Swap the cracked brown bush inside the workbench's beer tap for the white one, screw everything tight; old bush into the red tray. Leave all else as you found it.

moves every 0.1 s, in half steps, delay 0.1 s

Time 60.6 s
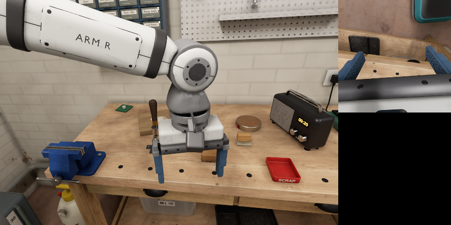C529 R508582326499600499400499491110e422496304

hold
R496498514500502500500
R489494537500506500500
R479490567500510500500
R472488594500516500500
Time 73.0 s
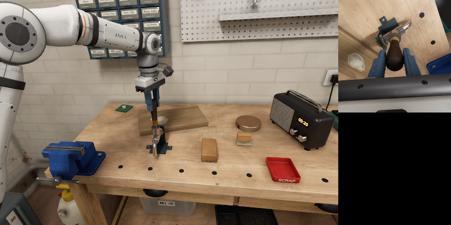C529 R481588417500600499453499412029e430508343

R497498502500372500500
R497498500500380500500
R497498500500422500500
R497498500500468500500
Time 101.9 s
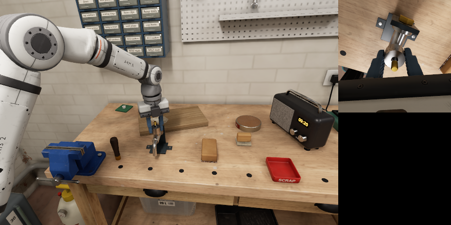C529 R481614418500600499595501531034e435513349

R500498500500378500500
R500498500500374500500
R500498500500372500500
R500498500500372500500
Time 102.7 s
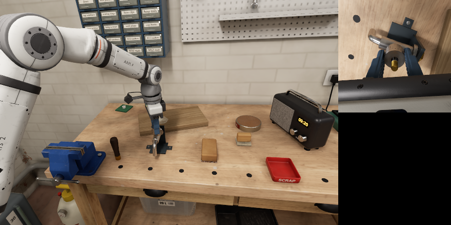C529 R481614417500600499461501592034e435513349

R500498500500372500500
R500498500500372500500
R500498500500372500500
R498498501500372500500
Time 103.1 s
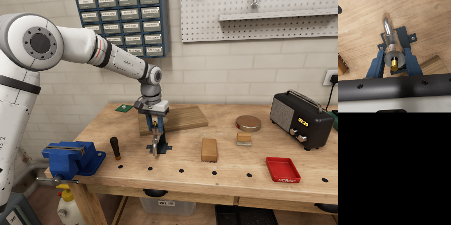C529 R481614417500600499404500527034e434513349

R498498501500372500500
R498498501500372500500
R498498501500372500500
R498498501500374500500
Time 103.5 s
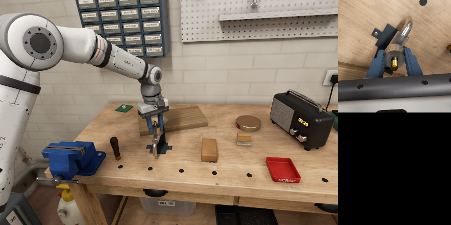C529 R481614417500600499419500441034e434513349

R498498501500374500500
R498498501500372500500
R498498501500372500500
R498498501500380500500
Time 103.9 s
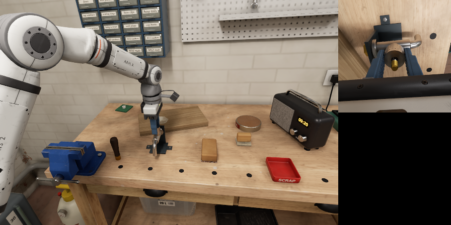C529 R481614418500600500495500400034e434513349

R498498501500422500500
R498498501500468500500
hold
hold
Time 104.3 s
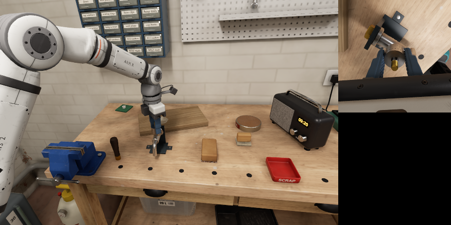C529 R481614418500600499550500414034e435513349

R500498500500500500510
R500498500500510500507
R500498500500552500500
R500500500500596500500
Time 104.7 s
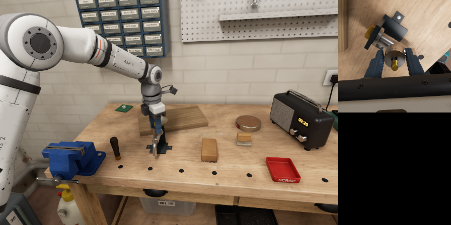C529 R481614418500600500549500413041e435513349

R500500500500622500500
R499500498500626500500
R499500498500628500500
R500500500500628500500
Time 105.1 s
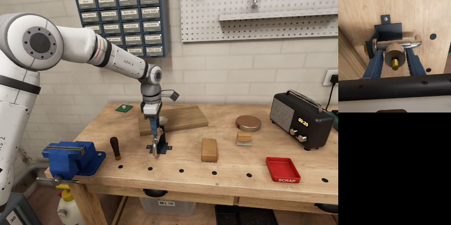C529 R481614418500600500475500403041e434513349

R500500500500628500500
R500500500500626500500
R500500500500626500500
R500500500500628500500
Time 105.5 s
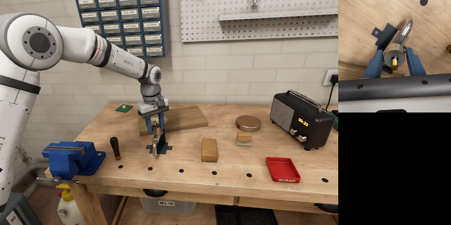C529 R481614418500600500409500459041e434513349

R500500500500628500500
R500500500501628502500
R500500500501628502500
R500500500500628500500
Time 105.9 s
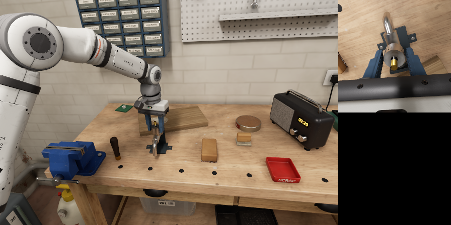C529 R481614418500600499411501546041e434513349

R500498500500626500500
R500498500500626500500
R502500499500628500500
R500500500500628500500
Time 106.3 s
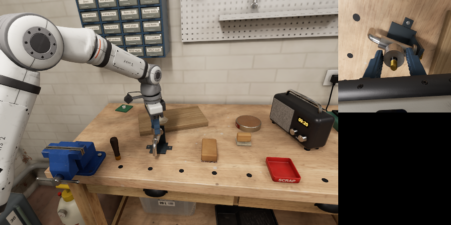C529 R481614418500600499480501598041e434513349

R500500500500628500500
R500498500500628500500
R500500500500628500500
R500500500502618499482
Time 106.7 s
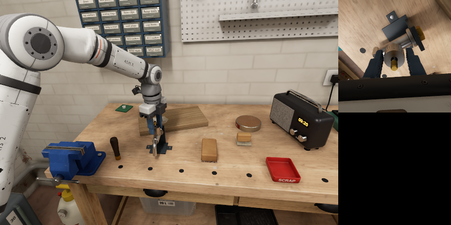C529 R481614418500600499565501576041e435513349

R499500498502578499500
R499498498500524500500
R500498500500456500500
R500498500500404500500
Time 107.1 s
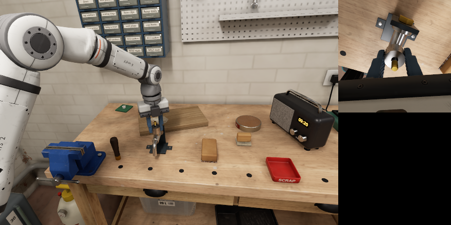C529 R481614418500600499595500531033e434513349

R500498500500378500500
R500498500500372500500
R500498500500372500500
R500498500500372500500
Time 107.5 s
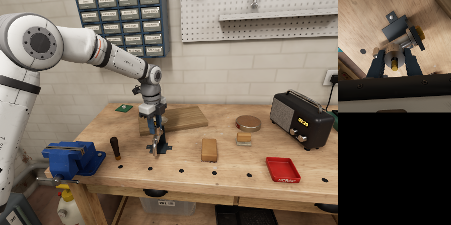C529 R481614418500600499548501588033e434513349

R500498500500372500500
R500498500500372500500
R501498502500372500500
R501498502500372500500
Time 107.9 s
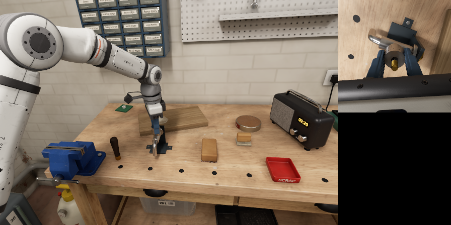C529 R481614417500600499461500592033e434513349

R501498502500372500500
R501498502500372500500
R501498502500372500500
R500498503500372500500
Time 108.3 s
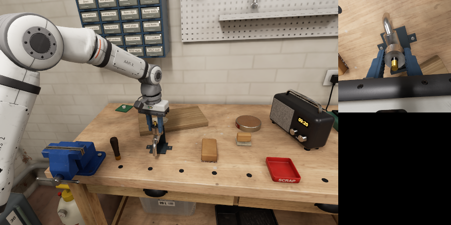C529 R481614417500600499404500526033e435513349

R500498503500374500500
R500498503500372500500
R498498501500372500500
R498498501500372500500
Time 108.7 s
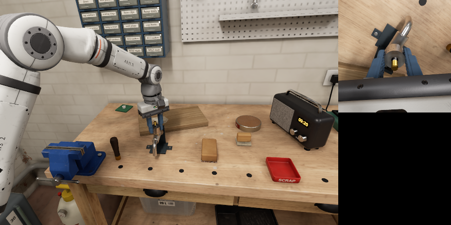C529 R481614417500600499419499441033e435513349

R498498501500372500500
R498498501500372500500
R498498501500372500500
R498498501500380500510
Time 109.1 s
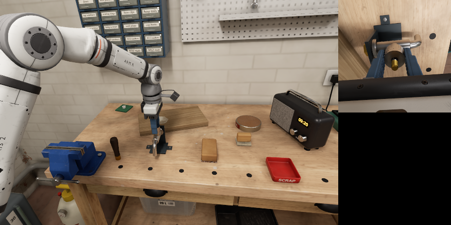C529 R481614417500600499496499400033e435513349

R498498501500422500507
R498498501500478500500
R500500500500546500500
R500500497500596500500
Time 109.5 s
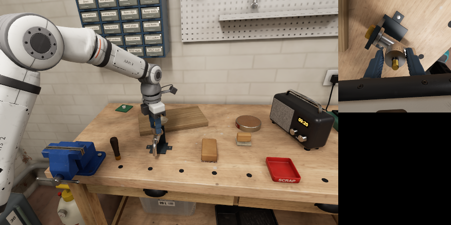C529 R481613418500600499549499413040e434513349

R500500497500622500500
R500500500500626500500
R500500500500628500500
R500500500500628500500
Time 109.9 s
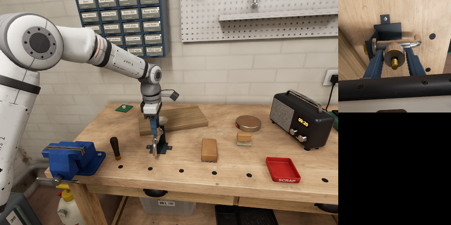C529 R481614418500600499475499403040e434513349

R500498500500628500500
R500500500500628500500
R500500500500628500500
R500500500500626500500
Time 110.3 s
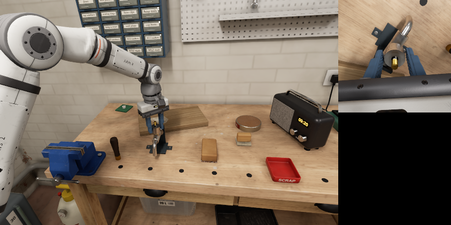C529 R481613418500600499409500459040e434513349

R500498500500626500500
R500500500500628500500
R500500500500628500500
R500500500500628500500
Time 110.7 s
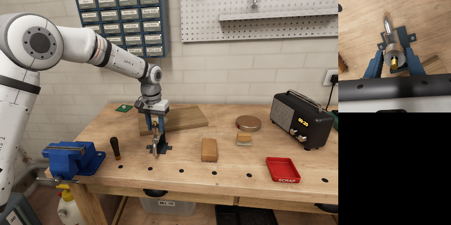C529 R481614418500600499411500546040e434513349

R500500500500628500500
R500500500500628500500
R499500498500626500500
R499498498500626500500
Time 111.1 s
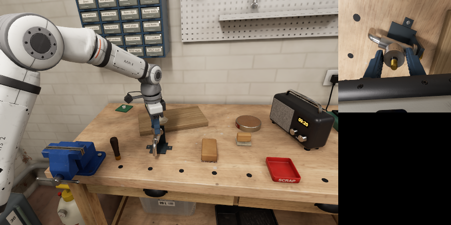C529 R481614418500600499481501598040e434513349

R500498500500628500500
R501498502500628500500
R500500500500628500500
R500500500502628499500
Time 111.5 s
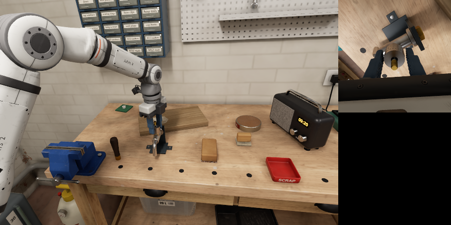C529 R481613418500600499565501576040e435513349

R499500498502628499500
R500500500500618500483
R500500500500578500500
R500500500500532500500
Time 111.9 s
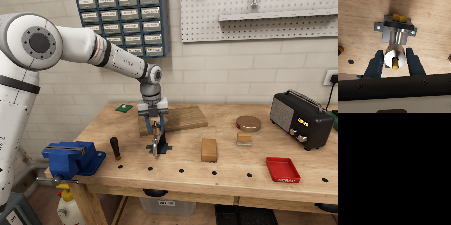C529 R481614418500600499600500499040e434513349

hold
hold
hold
hold
R499500498500450500500
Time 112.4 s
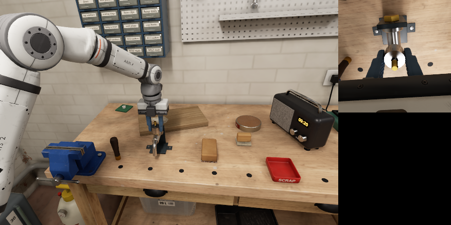C529 R481614418500600499599500485033e434513349

R499500498500400500500
R499500498500374500500
R500498500500372500500
R500498500500372500500
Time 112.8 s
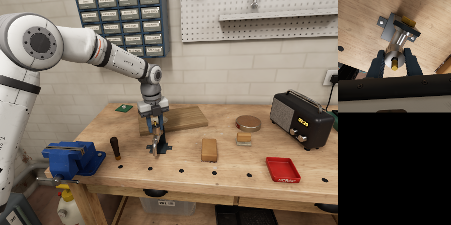C529 R481614418500600499587500549033e434513349

R500498500500372500500
R500496500500372500500
R500496500500372500500
R500494500500372500500
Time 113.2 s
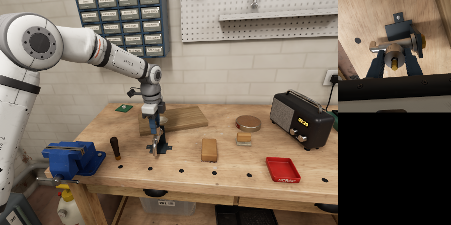C529 R480614418500600499516501599033e434513349

R501494502500372500500
R501494502500372500500
R501494502500372500500
R501494502500372500500
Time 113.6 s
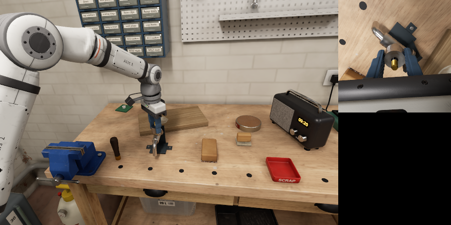C529 R481613417500600499433500574033e434513348

R501494502500372500500
R500494503500372500500
R500494503500372500500
R500494503500372500500
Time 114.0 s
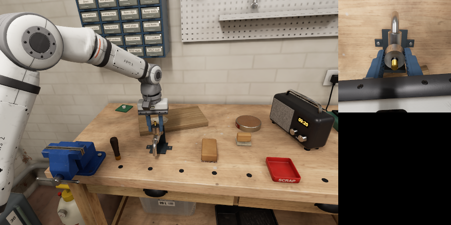C529 R481613417500600499400500493033e434513348

R500494503500374500500
R500494503500374500500
R498494501500372500500
R498496501500372500500
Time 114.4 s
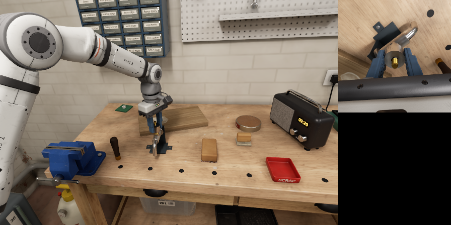C529 R481613418500600499443499418033e434513348

R500494500500372500500
R500492500500372500500
R499492498500380500500
R499490498500422500500
